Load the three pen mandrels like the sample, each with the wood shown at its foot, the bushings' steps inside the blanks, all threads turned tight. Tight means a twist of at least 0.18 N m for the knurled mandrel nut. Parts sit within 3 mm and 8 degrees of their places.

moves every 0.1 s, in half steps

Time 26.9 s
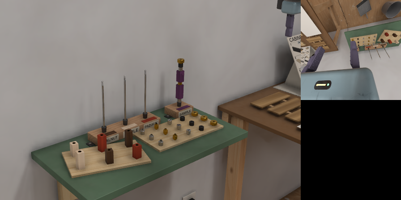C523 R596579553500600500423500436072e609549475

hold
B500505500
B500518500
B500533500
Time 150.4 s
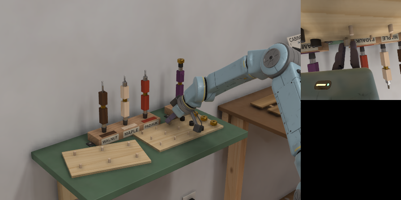C523 R516674615444575535448501415014e591597542

R494448497
R486432491499502499500
R467428478499506499500
R448434466500510500500
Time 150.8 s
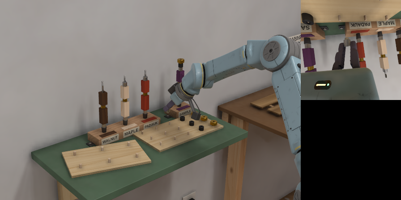C523 R513661613445575536446501416014e587589536

R436440458500512500500
R433442458500512500500
R434444460500512500500
R431442457500512500500
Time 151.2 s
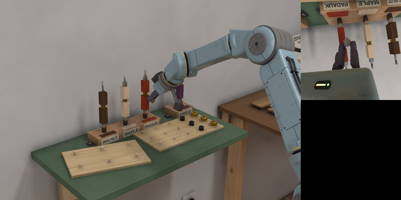C523 R499648604448575541439501421014e574579525

R433444456500512500500
R433444456500514500500
R433444458500514500500
R431442457500512500500
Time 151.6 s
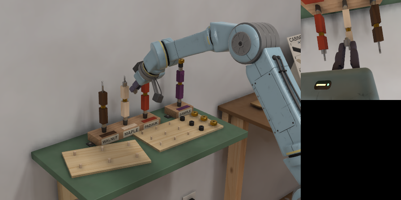C523 R484635594452575546431501427014e560574513

R434444457500512500500
R431444460500512500500
R428454476501512499500
R424464496501510499500
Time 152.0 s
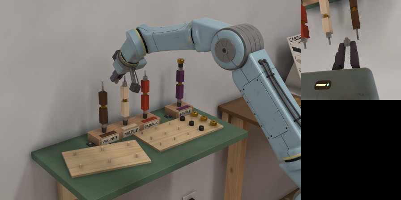C523 R469623586457575550425501434014e548575504

R441484513500506500500
R463498522
R482504519
R492502510
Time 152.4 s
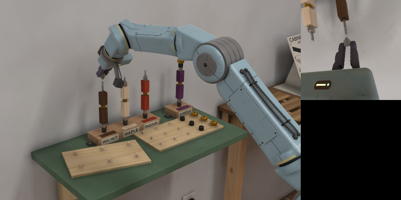C523 R459622590458575551423501436014e540583507

R498498504
hold
hold
hold
R500506500
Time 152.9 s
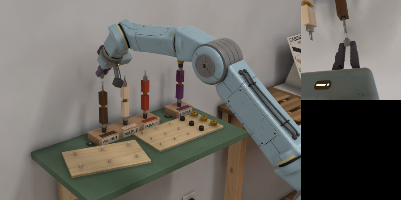C523 R459621590458575551423501436014e539584508

R500510500
R500512500
R500512500
R500514500
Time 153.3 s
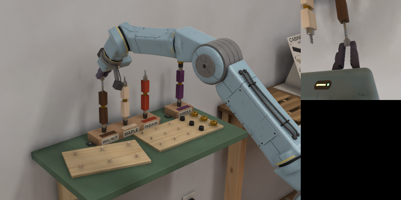C523 R459624590458575551423501436014e539584508

R500518500
R499534501
R499550501
R500570503
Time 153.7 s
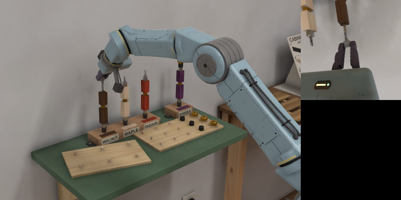C523 R459628590458574552423501436015e539584508

R498560504
R499554501499500499500
R497548503
R499532501e501508510
